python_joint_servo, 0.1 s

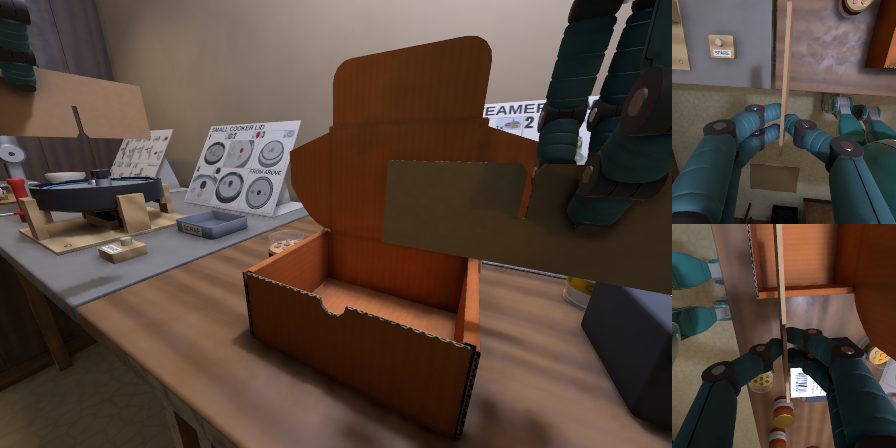R joints 114 43 -75 115 104 -87 97, 353 -9 161, 6 0 -100, 100 0 6, 0, tips 0 -8 144, 12 7 146, -12 7 146. L joints 109 123 -68 133 -63 100 -53, 265 397 247, 10 7 -99, -1 -100 -7, 0, tips 0 6 145, 12 -7 146, -12 -8 146. Torso joints 468. Base. Head 29 17. Camera 190 45 183, 84 46 -30, 48 -88 0
right.servo_j([1.985, 0.759, -1.305, 2.013, 1.815, -1.520, 1.684])
right.gripper.move(0.000)
right.move_thumb(0.000, -0.008, 0.144)
right.move_index(0.012, 0.007, 0.146)
right.move_middle(-0.012, 0.007, 0.146)
left.servo_j([1.897, 2.141, -1.179, 2.324, -1.105, 1.751, -0.929])
left.gripper.move(0.000)
left.move_thumb(0.000, 0.006, 0.145)
left.move_index(0.012, -0.007, 0.146)
left.move_middle(-0.012, -0.008, 0.146)
torso.move(0.468)
base.move(0.000, 0.000, 0.000)
head.move(0.499, 0.300)

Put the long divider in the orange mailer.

right.move_thumb(0.000, 0.007, 0.136)
right.move_index(0.012, -0.005, 0.141)
right.move_middle(-0.012, -0.005, 0.141)
left.gripper.move(0.001)
left.move_thumb(0.000, -0.016, 0.132)
left.move_index(0.012, 0.012, 0.135)
left.move_middle(-0.012, 0.012, 0.136)
base.move(-0.003, 0.023, 0.000)
